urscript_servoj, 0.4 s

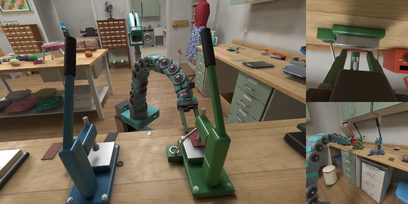R joints 11 7 1 18 -52 13 -121, 729 -305 865, 63 -63 -45, 71 71 0, 44. Torso joints 204. Camera 908 -711 1237, -59 63 -50, 75 66 -5
servoj([0.2000, 0.1273, 0.0166, 0.3119, -0.9111, 0.2284, -2.1086])
rq_move(115)
set_torso([0.204])

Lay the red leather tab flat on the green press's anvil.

servoj([0.2079, 0.1501, 0.0304, 0.2904, -0.9163, 0.2234, -2.1404])
rq_move(146)
